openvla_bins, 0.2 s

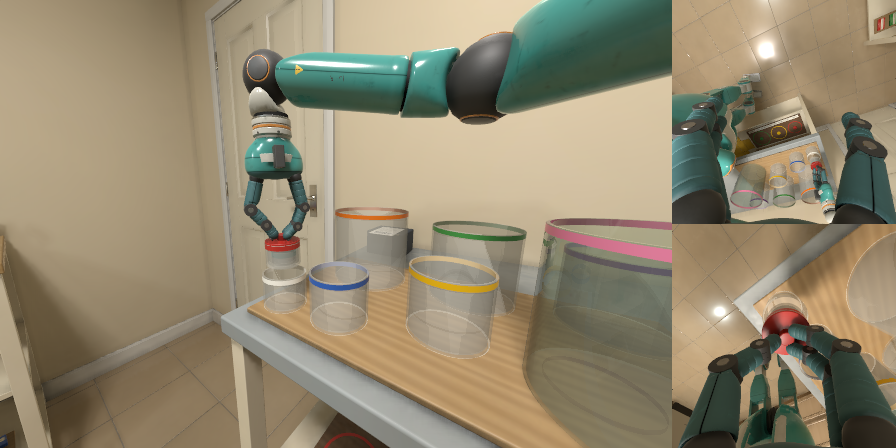R -95 11 381, 3 98 18, 91 -10 41, 6, tips 0 -12 144, 12 13 146, -12 10 146. L -380 -183 -51, 0 98 18, -51 -16 85, 126, tips 0 75 145, 12 -74 147, -12 -74 147. Base. Head -35 10. Camera 1083, 0 -98 -18

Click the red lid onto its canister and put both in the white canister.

129 130 129 125 128 130 0 128 128 128 128 128 128 128 128 128 128 128 128 128 128 128 255 128 128 128 128 128 128 128 128 128 128 128 128 128 128
